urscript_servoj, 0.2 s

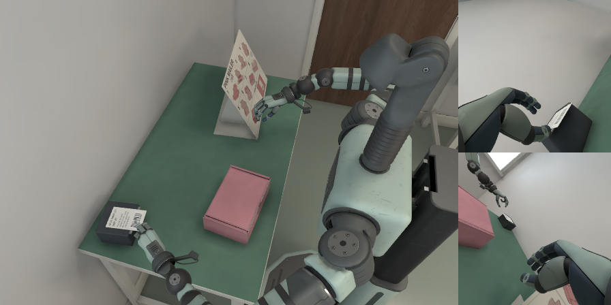R joints 105 112 65 123 23 -19 -111, 400 -342 951, 39 30 -87, 69 53 49, 16, tips 13 25 104, 18 54 105, 3 54 106, -11 55 102. L joints 69 56 66 91 -42 3 -102, 607 207 896, 69 -39 -61, -53 30 -79, 32, tips 12 -17 104, 19 -61 106, 5 -61 106, -8 -34 56. Torso joints 723. Base. Camera 205 569 1830, 22 -61 -76, -94 -34 0
servoj([1.8274, 1.9560, 1.1355, 2.1498, 0.3983, -0.3265, -1.9361]) # right
rq_move(205) # right
set_thumb([0.013, 0.025, 0.104]) # right
set_index([0.018, 0.054, 0.105]) # right
set_middle([0.003, 0.054, 0.106]) # right
set_ring([-0.011, 0.055, 0.102]) # right
servoj([1.1988, 0.9843, 1.1554, 1.5814, -0.7322, 0.0542, -1.7810]) # left
rq_move(155) # left
set_thumb([0.012, -0.017, 0.104]) # left
set_index([0.019, -0.061, 0.106]) # left
set_middle([0.005, -0.061, 0.106]) # left
set_ring([-0.008, -0.034, 0.056]) # left
set_torso([0.723])
set_base([0.000, 0.000, 0.0000])

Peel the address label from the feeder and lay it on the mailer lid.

servoj([1.8276, 1.9546, 1.1349, 2.1487, 0.3980, -0.3264, -1.9356]) # right
set_thumb([0.013, 0.024, 0.105]) # right
set_middle([0.003, 0.053, 0.106]) # right
set_ring([-0.011, 0.054, 0.102]) # right
servoj([1.0822, 0.8681, 1.1824, 1.3890, -0.8920, -0.0271, -1.7482]) # left
rq_move(153) # left
set_thumb([0.012, -0.017, 0.105]) # left
set_index([0.019, -0.062, 0.106]) # left
set_middle([0.005, -0.062, 0.106]) # left
